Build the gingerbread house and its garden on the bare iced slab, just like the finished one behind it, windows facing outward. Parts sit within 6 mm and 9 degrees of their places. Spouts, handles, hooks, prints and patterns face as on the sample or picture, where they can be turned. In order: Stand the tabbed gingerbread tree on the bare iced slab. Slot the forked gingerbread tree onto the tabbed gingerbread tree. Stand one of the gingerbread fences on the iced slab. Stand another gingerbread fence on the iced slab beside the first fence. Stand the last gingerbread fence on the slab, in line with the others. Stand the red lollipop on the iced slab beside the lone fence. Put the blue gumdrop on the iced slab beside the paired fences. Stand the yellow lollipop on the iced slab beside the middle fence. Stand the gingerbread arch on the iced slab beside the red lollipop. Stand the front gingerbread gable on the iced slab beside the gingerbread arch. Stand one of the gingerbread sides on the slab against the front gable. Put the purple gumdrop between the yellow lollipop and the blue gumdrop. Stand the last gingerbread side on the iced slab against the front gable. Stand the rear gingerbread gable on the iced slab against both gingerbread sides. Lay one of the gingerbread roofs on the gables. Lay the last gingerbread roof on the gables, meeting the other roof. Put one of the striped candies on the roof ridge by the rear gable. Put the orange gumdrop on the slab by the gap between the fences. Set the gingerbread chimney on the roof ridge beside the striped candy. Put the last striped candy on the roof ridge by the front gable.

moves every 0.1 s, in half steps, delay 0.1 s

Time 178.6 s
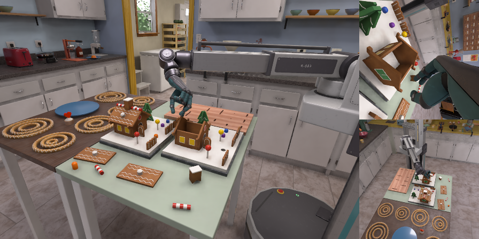C525 R498577432471583453590507457022t515529622i523566623m506566623r492532578l482532570e511531467

B490528500
B490530500
B488533500
B487535500
B487537500
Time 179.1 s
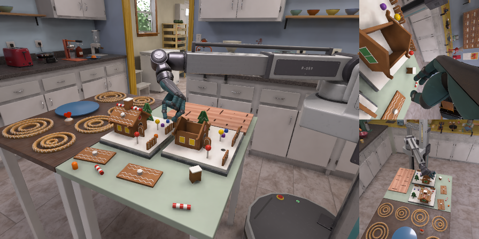C525 R491577418471583453590507457022t515529622i523566623m506566623r492532578l482532570e504531453

B486539499
B485541499
B485543500
B484544500
B483547499
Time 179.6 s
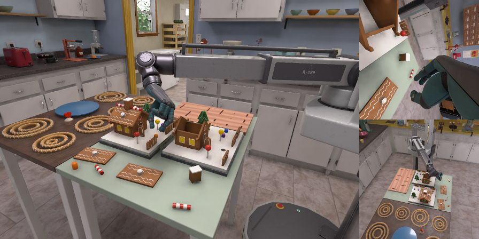C525 R481577398471583453590507457022t515529622i523566623m506566623r492532578l482532570e494531433

B483548499
B483549500
B482550500
B482550499
B481551499
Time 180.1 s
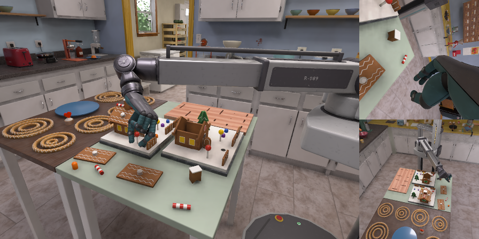C525 R468577374471583453590507457022t515529622i523566623m506566623r492532578l482532570e481531409

B481552500
B481553500
B481554499
B481554499
B481554500
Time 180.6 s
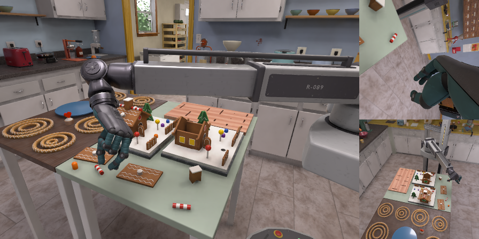C525 R455577348471583453590507456022t515529622i523566623m506566623r492532578l482532570e468531383

B480554500
B480554499
B481554499
B481553500
B481553500
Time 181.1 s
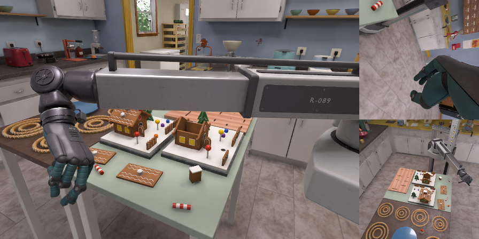C525 R441577321471583453590507456022t515529622i523566623m506566623r492532578l482532570e454531357

B482551499
B482550499
B482549500
B482549500
B483547499
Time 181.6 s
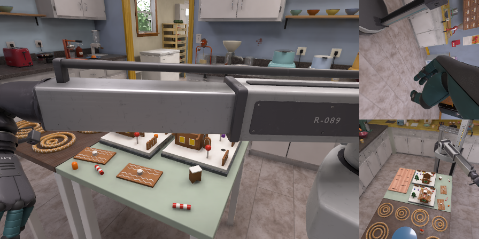C525 R427577296471583453590507456022t515529622i523566623m506566623r492532578l482532570e441531331

B484546499
B484545500
B485542500
B485541500
B486539500
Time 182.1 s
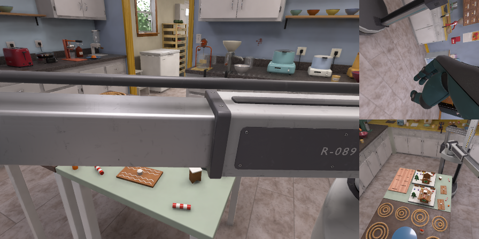C525 R415577273471583453590507456022t515529622i523566623m506566623r492532578l482532570e429531309

B487537499
B488534499
B489532500
B489530500
B490528500
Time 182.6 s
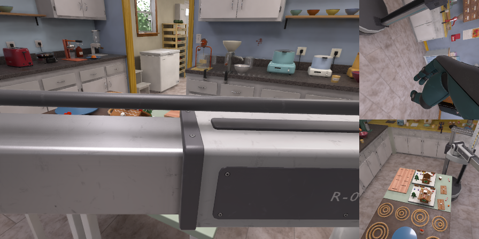C525 R406577256471583453589507456022t515529622i523566623m506566623r492532578l482532570e420531291

B491526500
B492523500
B492520499
B493517499
B495515500
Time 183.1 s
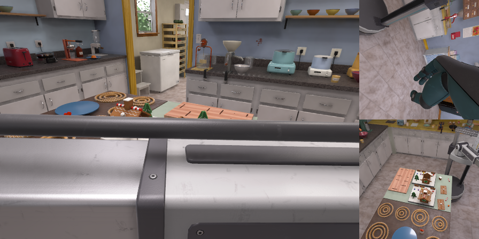C525 R399577243471583453589507456022t515529622i523566623m506566623r492532578l482532570e413531279

B496512500
B497509500
B497507500
hold
hold
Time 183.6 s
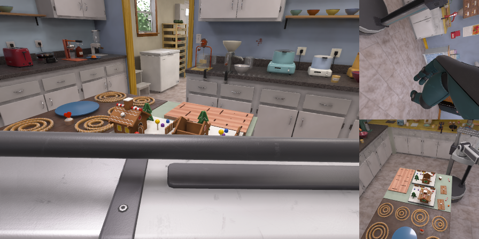C525 R396577238471583453589507456022t515529622i523566623m506566623r492532578l482532570e410531273

hold
hold
hold
R502506518502512500500m500501500
R507512539501524498500t500496500i500504500m500504500
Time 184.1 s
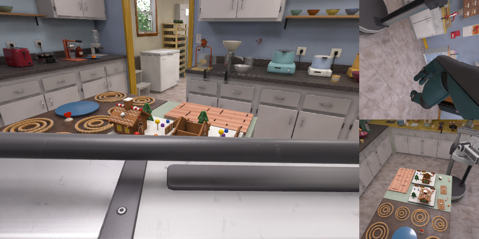C525 R396577238470584454589507455022t514529622i523566623m506566623r492532578l482532570e411532274

R510512561503538495500t500495500i500506500m500506500
R512510575505550495500
R514508583505556495500
R514508585505556495500
R512508586504556493500
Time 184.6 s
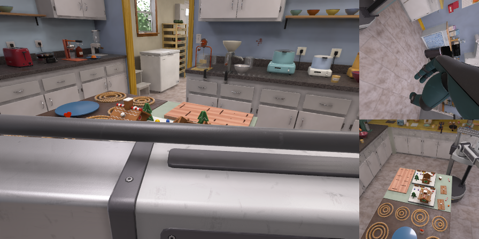C525 R399580256459587472564506423033t514524622i523572623m506572623r492532578l482532570e426534291

R512508584504556493500
R512506584503556493500
R512506584502556491500
R510506586502556491500
R510506584500556492500
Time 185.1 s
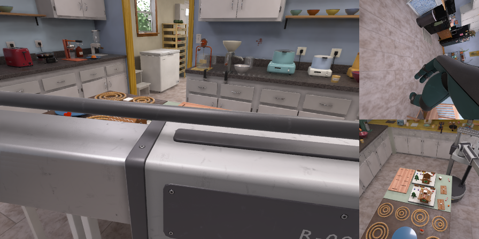C525 R401582276457590494523505403033t514524622i523572623m506572623r492532578l482532570e438534303

R510506584499556494500
R510506584498554492500
R510506584498554492500
R508506586498556492500
R508506585499556494500
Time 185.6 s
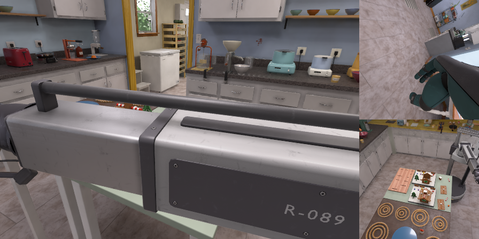C525 R404584302467593514467503405033t514524622i523572623m506572623r492532578l482532570e451535317

R508508585497556495500
R510508586495556495500
R508508586495556495500
R508508586495554495500
R508508586495556495500
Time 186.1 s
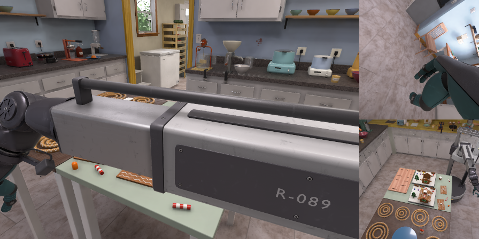C525 R406586322481596523428502430033t514524622i523572623m506572623r492532578l482532570e457537325

R509508588495556495500
R509508588493556497500
R509510588494556499500
R509510588494556499500
R508510586494556499500
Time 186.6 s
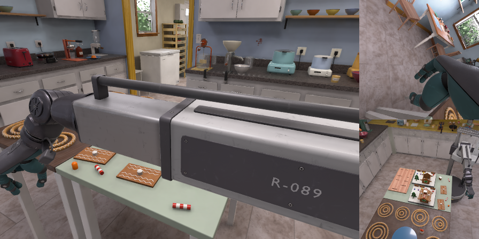C525 R409589345496598522403502475033t514524622i523572623m506572623r492532578l482532570e460538335

R509510588494556499500
R509510588492554502500
R509510590492556502500
R511512590494556501500
R511514590495556503500
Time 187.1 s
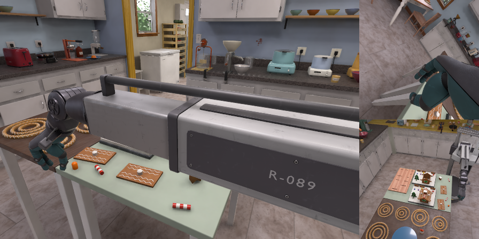C525 R411591368504599513403501526033t514524622i523572623m506572623r492532578l482532570e459540347

R511516590495556503500
R511516590495556505500
R511518588497556505500
R511520588497556505500
R511522588497556505500
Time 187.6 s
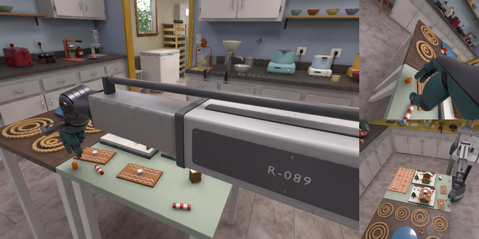C525 R414595391505600505429500570033t514524622i523572623m506572623r492532578l482532570e455544359

R513524587497556507500
R512530577499550506500
R509532564499542504500
R506530544499528502500
R502526524500516502500
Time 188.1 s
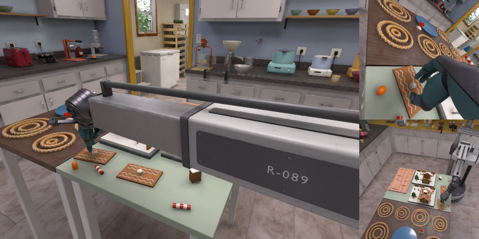C525 R416602412500600501468500595033t514524622i523572623m506572623r492532578l482532570e450550372

R502518510
hold
hold
hold
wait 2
R500500500
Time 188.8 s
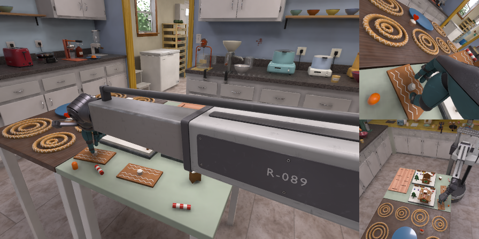C525 R417606415499600501474499597033t514524622i523572623m506572623r492532578l482532570e448553375

hold
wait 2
R500514508498500499500t501501500i500497500
R499530515t501506499i500494499m500498499r500499498l500500499
R499534513t500502500i500498500m500499500r500500499l500500501
R501526506500502500500t500501500i500499500l500500501
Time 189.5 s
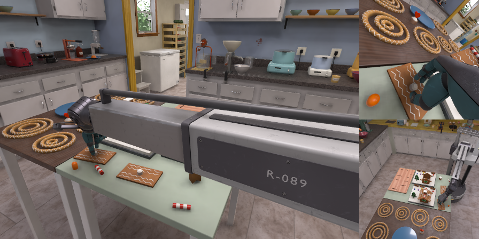C525 R416610416500600500474500597028t515527622i523568623m506571622r492531578l482532570e448556376

R502514501t500504499i500498500m500498500r500499498l501500499
Rt500499500i500501500m500498500r499500500l501500500
R500500502i500501500l500500501
R500500502t500501501i500496500m500498500r500500501
Rt500503501i500494500m500496501
Rt500504500i500493499m500496500
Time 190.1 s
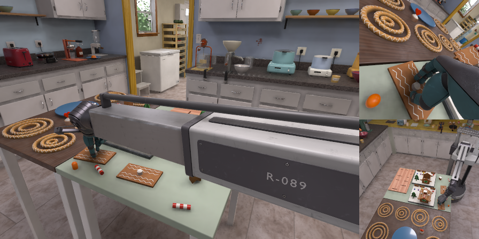C525 R416613416500600500475500597026t515527622i523568623m506569623r491531578l481532570e447559377

Rt500505500i500494499m500495500
Rt500505500m500494500r500500499
hold
Rt500499500i500502501m500495500
Rt500503499i500499500m500499499
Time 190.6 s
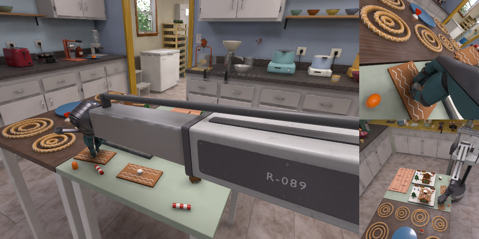C525 R416613416500600500475500597013t515532623i524560622m506561623r491531578l481532571e447559377

Rt501508497i500497499m500497498r500499497l501500498
Rt501510497i499496499r500499496l502499496
Rt500507498r500499496
Rt500507498m500496499r500499496l502499496
Ri500496499r500499496l501499496
Rr500499496
Rm500496498r500499496l501500497
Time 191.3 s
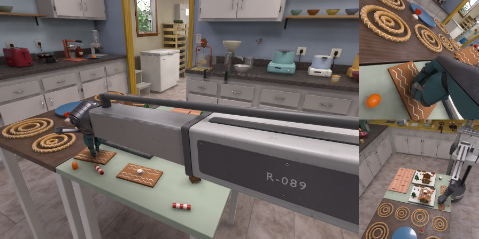C525 R416613416500600500475500597012t515534622i524560622m506561623r492530573l483530564e447559377

R500492502t501508497r500499496l501500497
R502476501r500499496l501500497
R507454503498500500500r500499496l501500497
R514434505i499496499m500495498r500500496
R529420510496500501500t501509497l500501498
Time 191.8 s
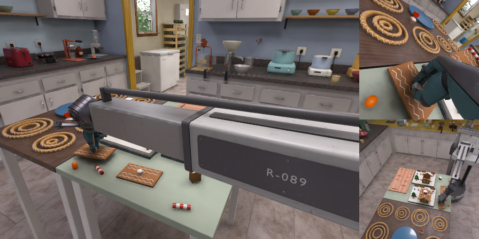C525 R417604417500600499475501597011t515534622i524560622m506561623r492528567l483530559e448551377

R549416517492502502500i499495499r500500497
R567416523489504505500r500500497
R580426526487504505500
R591436528485504506500r500501498l501500500
R596446531485506506500
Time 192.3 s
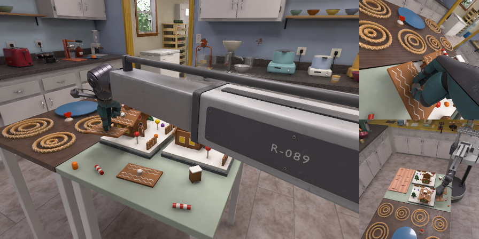C525 R433586421497600491477508597011t515534622i524559622m507561623r492528565l483531557e461535383

R599454534483506506500
R600460534483506506500
R602466533483506506500
R604472533483504506500
R607476534483504506500
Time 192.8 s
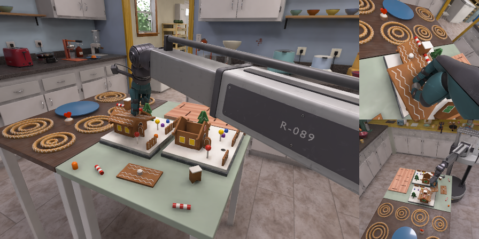C525 R459574429490597476482522596011t515534622i524559622m507561623r492529564l483531557e486523395

R609480536483506508500
R607484534483506508500
R607490534483506506500
R607496534483506506500
R609502536483506506500
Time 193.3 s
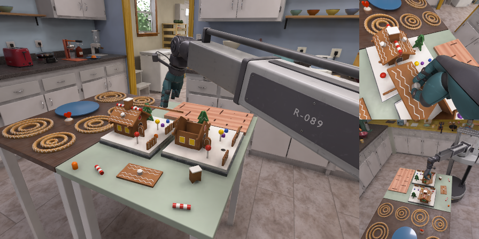C525 R487570438481591463484535592011t515534622i524559622m507561623r492529564l483531557e513519408

R607510534483504506500
R606518532483504508500
R593530529485506508500
R569542523489504505500
R543548515494502501500
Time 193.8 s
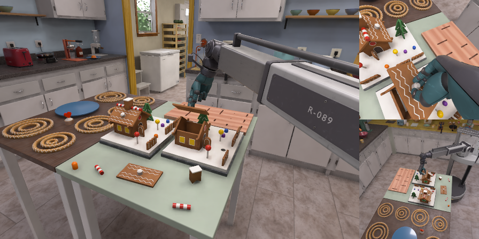C525 R514575445473583451486547587011t515534622i524559622m507561623r492529564l483531557e540522421

R518540506
R502526501
R498512500
hold
hold
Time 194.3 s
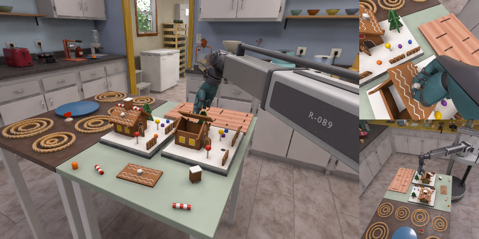C525 R517582447473582450486548586011t515534622i524559622m507561623r492529564l483531557e545530424

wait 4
R498500500
hold
hold
hold
R501504498501506498500
R503510497503510497500
R501512498
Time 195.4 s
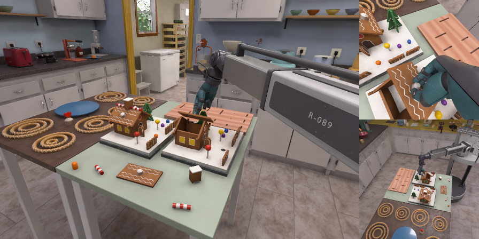C525 R518583446472583451489548587011t515534622i524559622m507561623r492529564l483531557e545530423

R500512498
R498510499
R498508499t502507498i499497499
R498504499t501502500i500499500m500499500
Rt500499500i500501500m500501500r500500499
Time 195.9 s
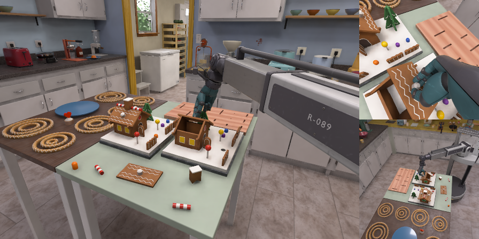C525 R518586446472583452490547588011t516534622i524560622m507561623r492529564l483531557e545532421

R500498500r500501500
Rt500499500m500501500r499500500
Rt500499500i500501500m500501500r499500500
Rt500497500i500503501m500503500r500500499
Rt500494500i500510501m500507500r500500503l500500503
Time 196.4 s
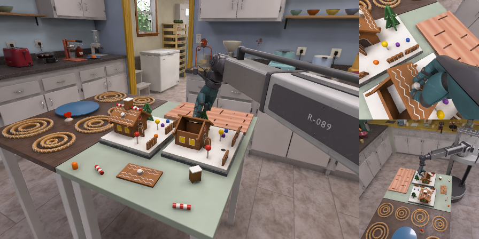C525 R518585446472583452490547588015t515532622i524562623m507563623r492529565l483531557e545532421

Rt500491500i500510500m500509499r500501505l500500505
Rt500494500i500507500m500506500r499501506l499501510
R498500500l500500506
Rr499501503
R501490504r500501503l500501502
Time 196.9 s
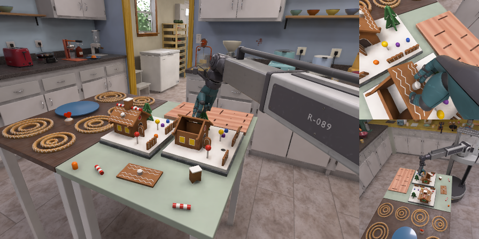C525 R518585446472583452490547588033t515524622i524572623m507572623r492530572l482531565e545532421

R504470509r500501503l500501502
R493454496503502497500r500501503l500501502
R467444465511502493500l500501502
R442454438516504490500r500500502l500501502
R428478422518504490500r500500502l500501504
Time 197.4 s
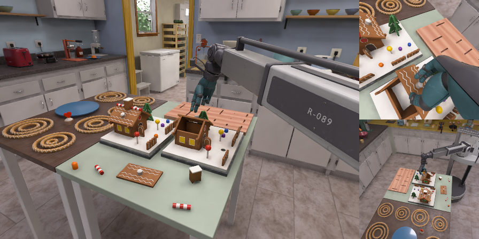C525 R514575442474586457493542590033t515524622i524572623m507572623r492532576l482532567e541525417

R423500418518504490500
R425512417520504487500l500500501
R425520419520504487500l500500501
R426528421518504488500
R428534422518504488500
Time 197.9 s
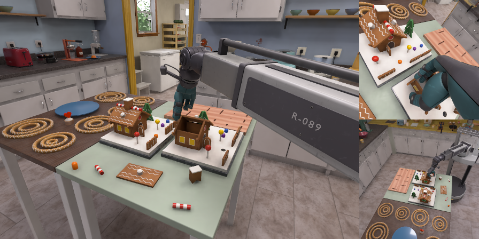C525 R494577420482595475501526597033t515524622i524572623m507572623r492532578l482533570e521525388

R429538424518504488500
R429542424518504490500
R431548426516504490500
R436554429514504489500
R437562433514502489500
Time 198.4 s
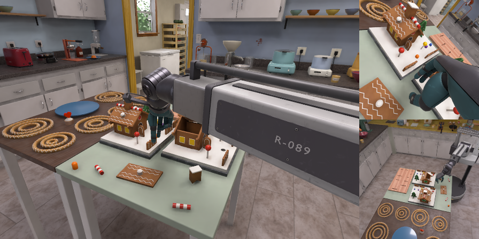C525 R476589400492599491506509599033t515524622i524572623m507572623r492532578l481532571e502535362

R446564445512502491500
R459564458508502492500
R475556473505502495500
R489542486
R497526497500500500500
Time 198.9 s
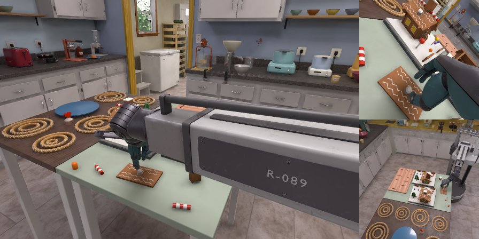C525 R465605388500600501509499600033t515524622i524572623m507572623r492532578l481532571e487552346

hold
R500502502
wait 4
R501500504
hold
hold
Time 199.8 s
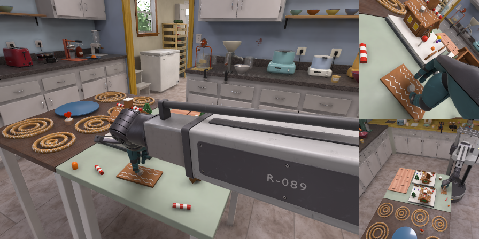C525 R465607388500600500509500600033t515524622i524572623m507572623r492532578l481532571e487553346

hold
R500514502t500501500i499498500m500499500
R501528504498500499500t500506499i499495499m500496499r500499498l501500499
R501530504t500501500i500498500m500498500r499500500l501500500
R500524502t500502500i500498500m500498500
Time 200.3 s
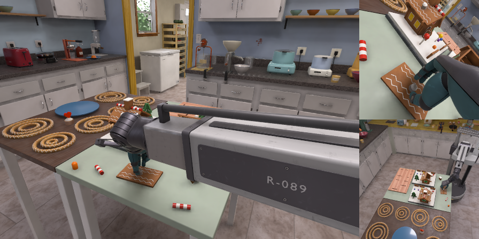C525 R465610389500600500509500600028t515526622i523569623m507570623r492531578l482532570e487555347

Rt500505499i500497500m500497499r500499498l501500499
R500504502t500500501i500501500m499500500r501500500l500500501
Rt500499500i500501500m500501500
Rt500500501i500497500m500498501
Rt500505500i500495500m500496500r499500500
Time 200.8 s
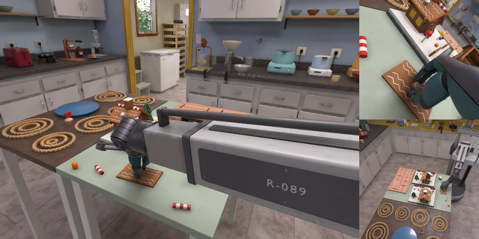C525 R465613389500600499509500600027t515527622i524569623m506569623r492531578l482532571e487558347

Rt500505500i500494500m500495500
Rt500505500i500494499m500495500
Rt500504500i500495499m500495500
Rt500504500i500496499m500495500
Rt500499500i500502501m500495500
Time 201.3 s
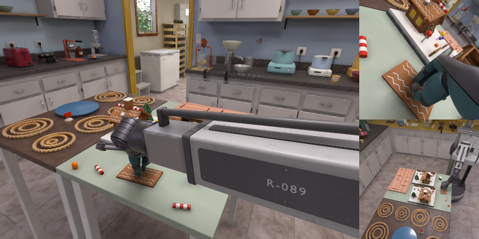C525 R466613389500600499509500600014t515533622i524561622m506561623r491531578l481532571e487558347

Rt500502499m500499499
Rt500507497i499499500m500498498r500499498l501500498
Rt501510497m500498498r501499496l502499496
Rt500505499i500499500
Rt500505499i500499500r500499496l502499496
Rt500506498i500498499m499496498r500499496l501499496
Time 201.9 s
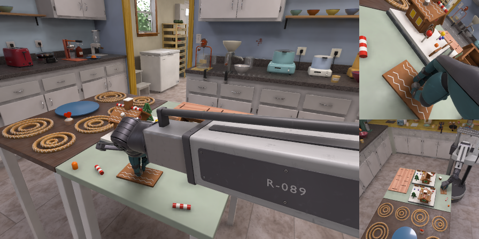C525 R465613389500600499509500600013t515534622i524562623m507561623r492530575l483531567e487558347

Rr500499496
Rt500507498i500497500m500495499r500499496l501500497
R500492502r500499496l501500497
R500478502
R506458507502500500500i499497499r500500496l501501498
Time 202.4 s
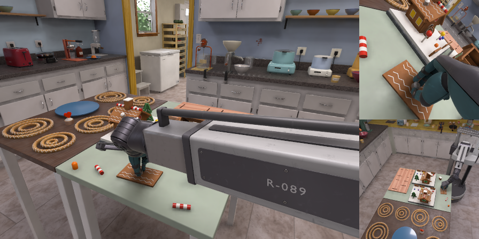C525 R466612389500600499509501600012t515534622i524562623m507561623r492529570l483530561e487556347

R518442514506502499500
R533434527513502495500m499495498r500500497
R549432542520504491500t501508497i499497499r500500497l500500499
R562436553526506490500t501509496i499496499m499494497r500500496l500500499
R569444558528506489500t501510496l500500499
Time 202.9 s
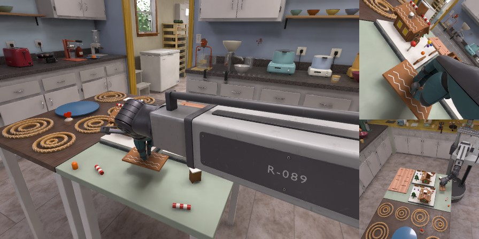C525 R472597394504600508510491599012t515534622i523562622m506560623r492529567l483531559e491547347

R574452561530506487500t501509497l501500499
R574458562532506486500r499500498
R575466564532506486500
R575472564534506486500
R572478561531506484500
